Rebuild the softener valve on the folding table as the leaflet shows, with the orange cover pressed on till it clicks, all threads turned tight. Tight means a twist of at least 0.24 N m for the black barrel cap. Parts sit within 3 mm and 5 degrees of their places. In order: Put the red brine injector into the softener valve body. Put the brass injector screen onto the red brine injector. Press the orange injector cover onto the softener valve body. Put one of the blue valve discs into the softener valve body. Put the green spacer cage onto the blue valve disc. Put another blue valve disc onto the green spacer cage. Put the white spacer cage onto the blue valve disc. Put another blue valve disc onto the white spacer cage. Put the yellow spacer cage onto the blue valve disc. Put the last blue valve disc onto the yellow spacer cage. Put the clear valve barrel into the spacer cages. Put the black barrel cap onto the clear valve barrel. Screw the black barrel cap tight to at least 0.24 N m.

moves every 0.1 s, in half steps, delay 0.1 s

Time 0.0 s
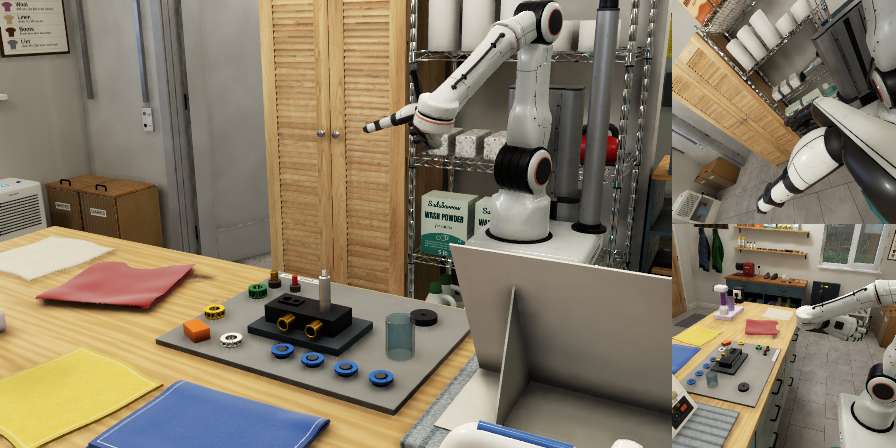C517 R535567686435530570575508566136t521485675i530648677m506649678r482650673l460647646e622505679

hold
Ri499500500m500498500
Ri497500500m500473498r500485502l500497502
Ri494500500m501437479r501441491l502469509
Ri493500499m502424446r502417458l509424494
Rm503448440r503433425l510416454
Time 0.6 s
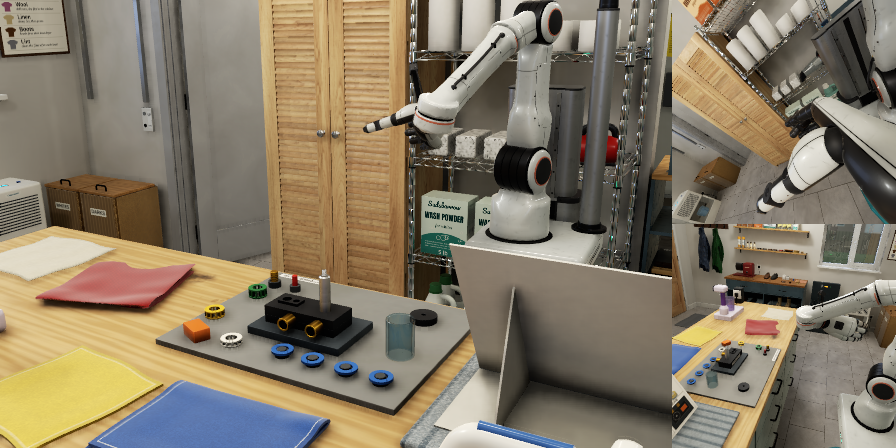C517 R535567686435530570575508566117t521484675i525648677m506597664r483604669l462623654e622505679

Rm502480460r502472437l506449436
Rr501496469l501488453
Rm500499492r501500493l500502480
Rm500500493r500500497l501500495
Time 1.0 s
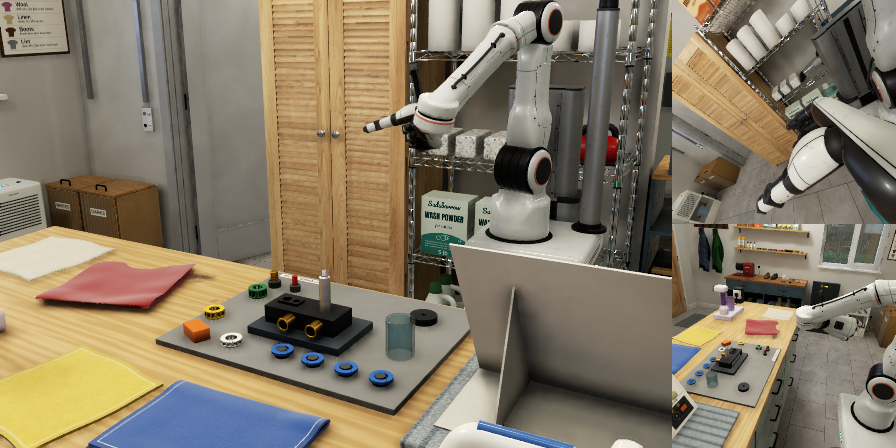C517 R535567686435530570575508566097t521484675i522643678m509562612r485557596l469554590e622505679

Rr500500498l501500497 B502496500
Rl501501498 B506485500
B511471500
B515459500
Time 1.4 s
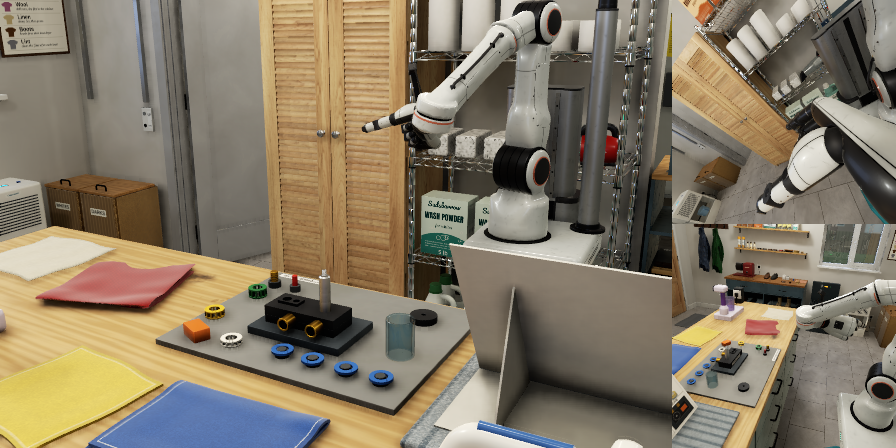C517 R531567686435530570575508566097t521484675i522643678m509562605r486557594l470555585e615505680

B519451500
B520448500
B519449500
B517454500
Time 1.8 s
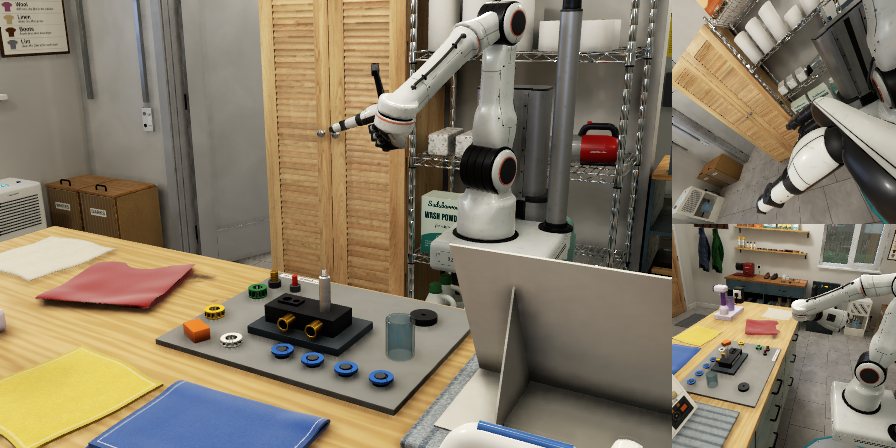C517 R511567689435530570575508566097t521484675i522643678m509562605r486557594l470555585e598505683

B514463500
B510476500
B504490500
hold
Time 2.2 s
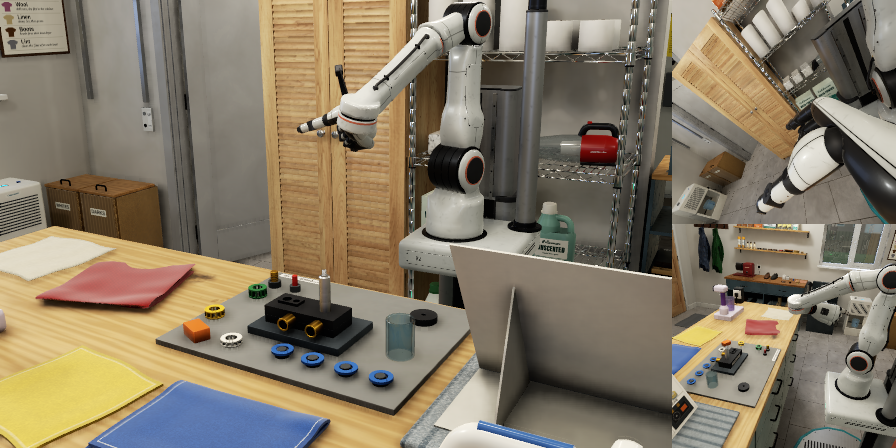C517 R492568692435530570575508566097t521484675i522643678m509562605r486557594l470555585e580505685

hold
hold
hold
hold
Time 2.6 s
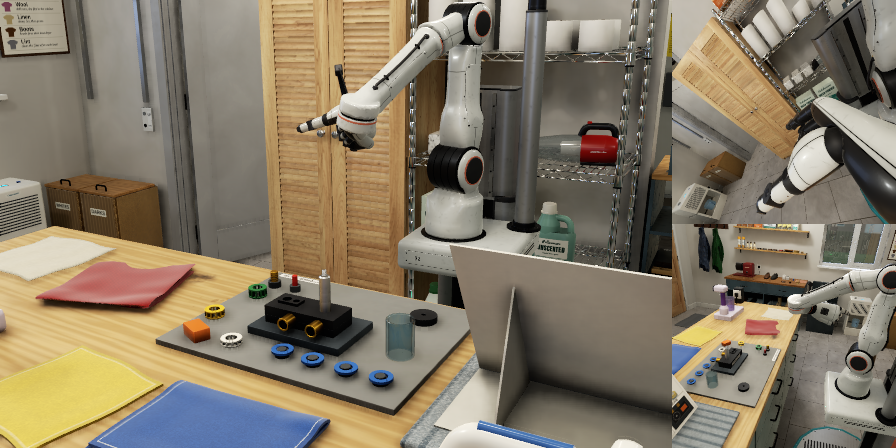C517 R493567692435530570575508566097t521484675i522643678m509562605r486557594l470555585e580505685

hold
hold
R500506500e500506500
R500518500e500518500
R500530500e500532500
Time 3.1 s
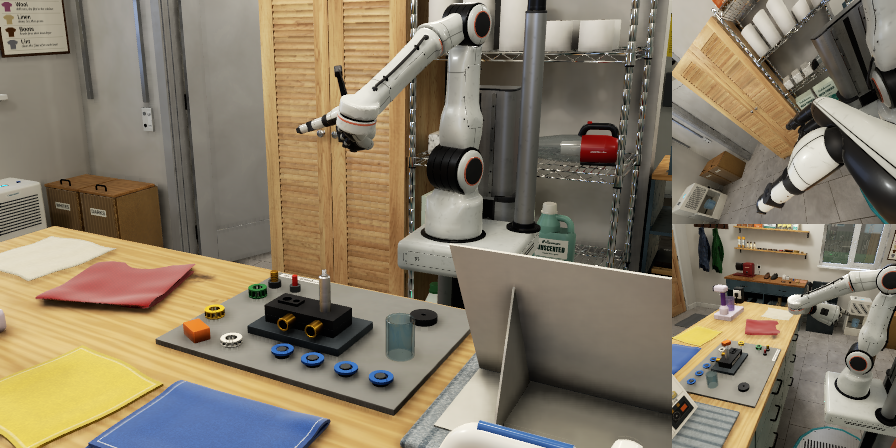C517 R493569692435530570575508566097t521484675i522643678m509562605r486557594l470555585e580507685

R500542500e498540499
R500552500e497542497
R500548500e497542497
R500542500e500542500
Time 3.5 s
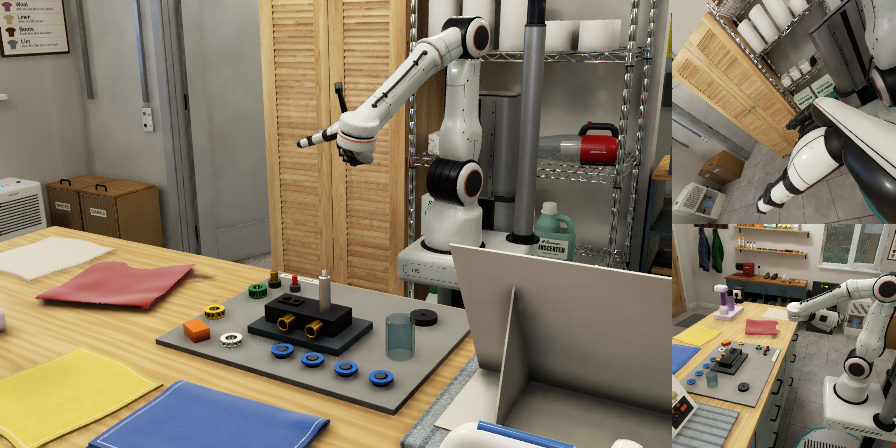C517 R493580692435530570575508566097t521484675i522643678m509562605r486557594l470555585e579516685

R500542500e500542500
R500540500e502542501
R500542500e500542500
R499540502e500540500
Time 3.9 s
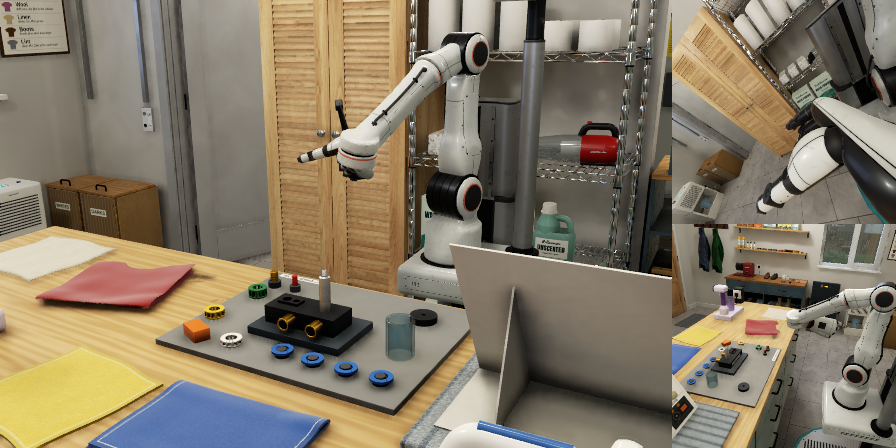C517 R493589692435530570575508566097t521484675i522643678m509562605r486557594l470555585e579525685

R499540502e500540500
R500538500e502540501
R501538498e502542501
R500540500e502542501
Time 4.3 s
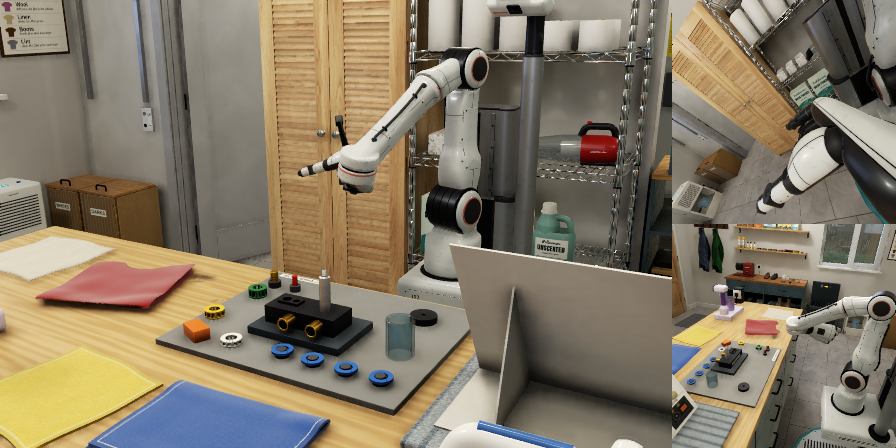C517 R493598692435530570575508566097t521484675i522643678m509562605r486557594l470555585e579534685

R500542500e500542500
R500536500e503540503
R500524500e506538505
Re505522504
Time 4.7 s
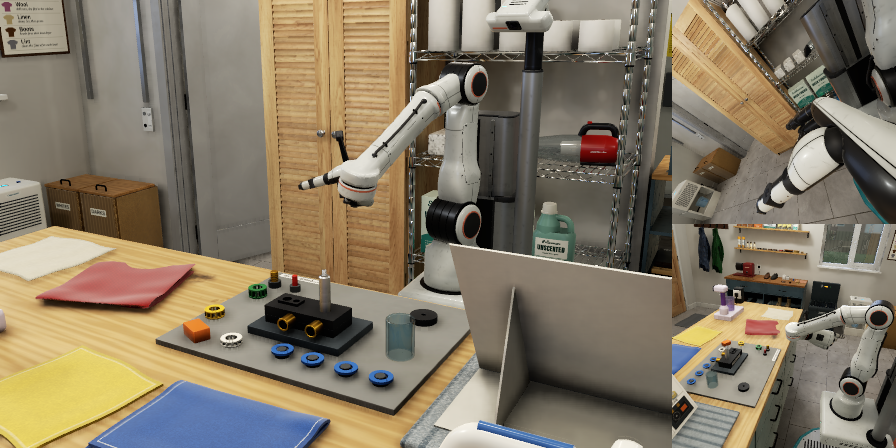C517 R493606692435530570575508566097t521484675i522643678m509562605r486557594l470555585e580543685

hold
hold
hold
hold
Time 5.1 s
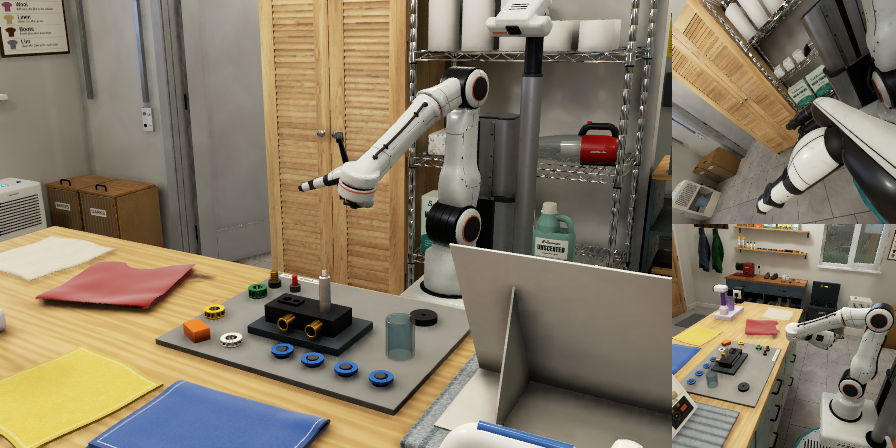C517 R493606692435530570575508566097t521484675i522643678m509562605r486557594l470555585e580544685

R496496489494498482500t500501500i499500500
R493490478489494464500t500507501i500495500
R486486470482490453500t500512501i500490500
R483484464480488446500t500515501i500489500
